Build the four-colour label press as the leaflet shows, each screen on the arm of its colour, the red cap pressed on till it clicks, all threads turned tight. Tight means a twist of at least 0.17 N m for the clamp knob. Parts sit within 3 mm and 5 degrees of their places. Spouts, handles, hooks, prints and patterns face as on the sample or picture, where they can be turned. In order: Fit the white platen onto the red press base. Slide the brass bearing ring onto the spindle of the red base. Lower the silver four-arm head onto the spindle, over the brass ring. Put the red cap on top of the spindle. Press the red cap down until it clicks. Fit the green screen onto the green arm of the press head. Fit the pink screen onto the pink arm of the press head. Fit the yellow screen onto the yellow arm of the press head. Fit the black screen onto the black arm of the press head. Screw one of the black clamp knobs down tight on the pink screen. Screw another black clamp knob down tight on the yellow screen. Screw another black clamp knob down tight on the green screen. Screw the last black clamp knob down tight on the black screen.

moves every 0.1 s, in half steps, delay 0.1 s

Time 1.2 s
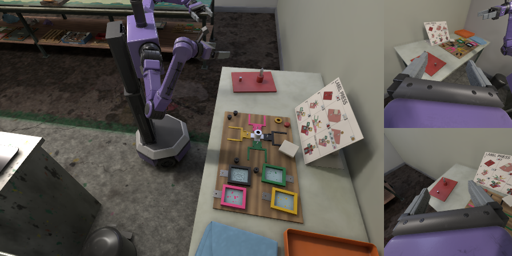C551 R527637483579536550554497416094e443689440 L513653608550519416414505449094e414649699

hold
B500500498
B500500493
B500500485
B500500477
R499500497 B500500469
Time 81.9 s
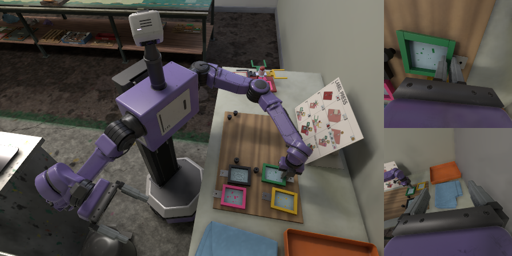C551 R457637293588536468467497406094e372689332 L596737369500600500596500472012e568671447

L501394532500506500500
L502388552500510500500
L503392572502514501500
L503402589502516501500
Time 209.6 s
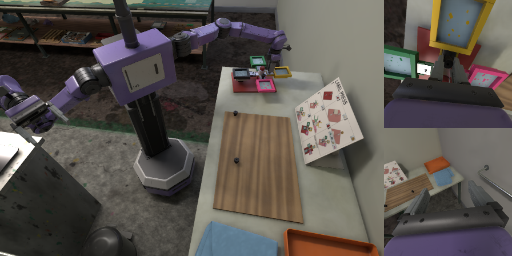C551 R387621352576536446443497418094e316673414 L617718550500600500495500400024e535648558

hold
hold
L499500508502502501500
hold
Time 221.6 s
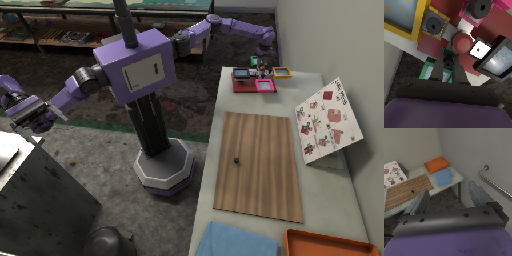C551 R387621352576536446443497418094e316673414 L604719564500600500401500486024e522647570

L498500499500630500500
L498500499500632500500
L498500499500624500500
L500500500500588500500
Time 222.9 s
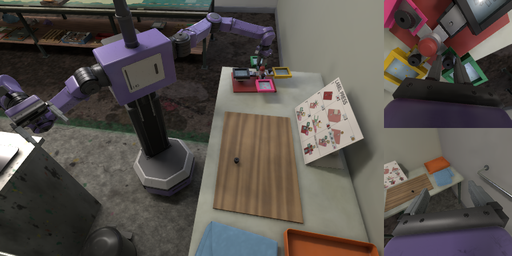C551 R387621352576536446443497418094e316673414 L604719564500600500441500581031e523645570

L500500500500432500500
L500500500500390500500e500500500
L500500500500370500500
L500500500500364500500
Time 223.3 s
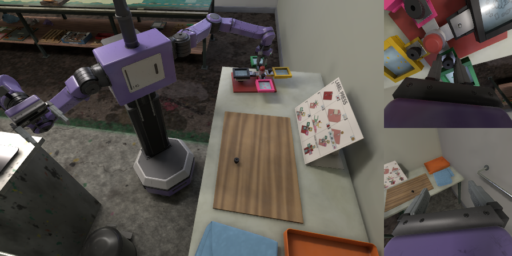C551 R387621352576536446443497418094e316673414 L604719564500600500418500558031e522646570

L500500500500364500500
L500500500500364500500
L500500500500364500500
L500500500500364500500
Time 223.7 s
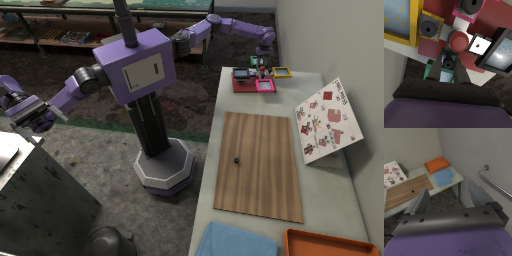C551 R387621352576536446443497418094e316673414 L604719564500600500402500479031e522647570

L500498500500362500500
L500498500500362500500
L500500500500364500500
L500500500500364500500
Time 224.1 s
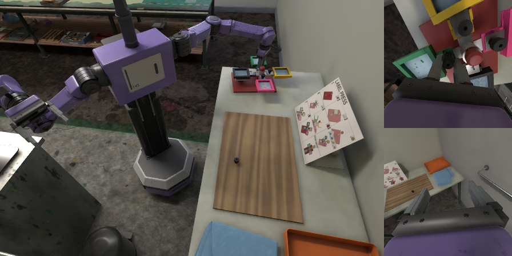C551 R387621352576536446443497418094e316673414 L604719564500600500450500414031e522650571

L500500500500364500500e497508501
L500500500500364500500
L500500500502364501500
L500498500500364500500
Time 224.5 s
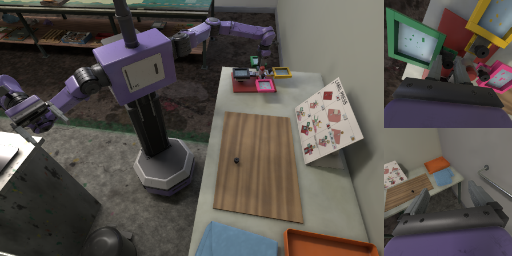C551 R387621352576536446443497418094e316673414 L604719564500600500529500404031e522652571

L498498499500364500500
L497500501500364500500
L500500500500364500500
L500500500500362500500
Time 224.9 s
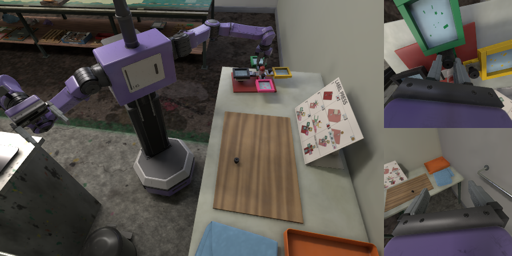C551 R387621352576536446443497418094e316673414 L604719564500600500590500457031e521654571

L501500498500362500500
L500500500500364500500
L500500500500364500500
L500500500499388502500
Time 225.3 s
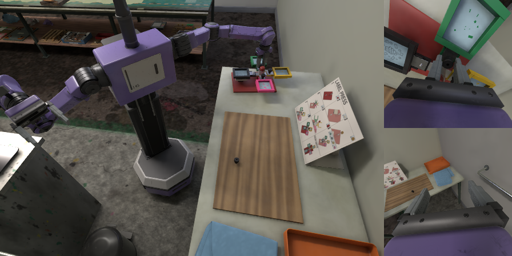C551 R387621352576536446443497418094e316673414 L604719564501600500593500538031e520658570

L500500500499432502500
hold
hold
L498500499500500500490
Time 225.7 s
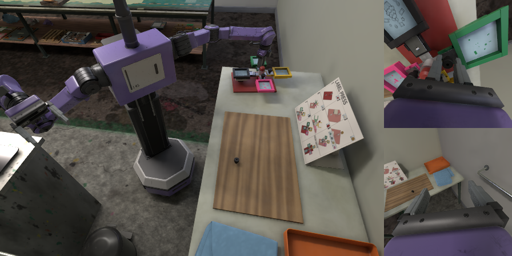C551 R387621352576536446443497418094e316673414 L604719564500600500563500578031e521660570

hold
hold
L500500500500500500494
L500500500500526500500
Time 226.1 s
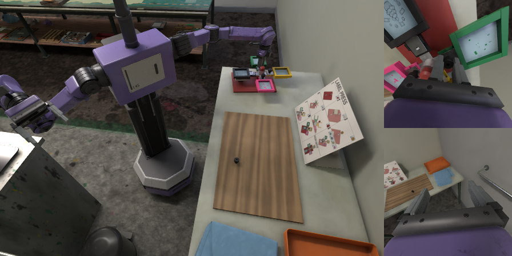C551 R387621352576536446443497418094e316673414 L604719564500600500563500578024e520660570

L500500500500570500500
L500500500500610500500e500476504
L500500500500630500500
L500498500500634500500
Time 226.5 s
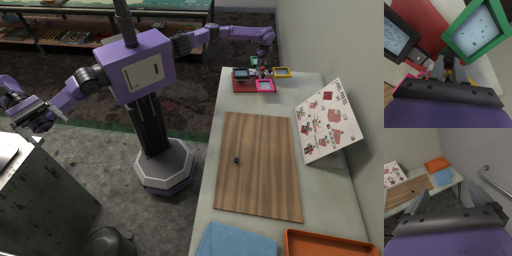C551 R387621352576536446443497418094e316673414 L604719564500600500590500544024e521659570

L500498500500636500500
L500498500500636500500
L500498500500636500500
L500498500500636500500
